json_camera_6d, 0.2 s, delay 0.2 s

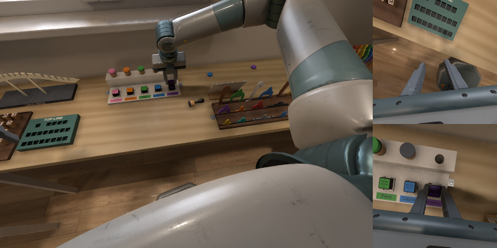R -76 -215 706, -5 25 97, 99 -14 9, 31. L -510 56 387, 0 52 85, 77 -54 33, 50. Base. Camera 547, 0 -53 -85
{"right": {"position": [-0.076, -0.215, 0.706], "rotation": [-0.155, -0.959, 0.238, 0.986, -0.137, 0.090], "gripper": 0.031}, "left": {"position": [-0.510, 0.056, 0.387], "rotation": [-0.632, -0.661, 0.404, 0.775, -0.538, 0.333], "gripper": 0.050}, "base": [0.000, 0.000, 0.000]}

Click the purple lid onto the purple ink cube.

{"right": {"position": [-0.077, -0.207, 0.719], "rotation": [-0.155, -0.959, 0.239, 0.986, -0.137, 0.090], "gripper": 0.021}, "left": {"position": [-0.510, 0.056, 0.388], "rotation": [-0.632, -0.661, 0.404, 0.775, -0.538, 0.333], "gripper": 0.050}, "base": [0.000, 0.000, 0.000]}
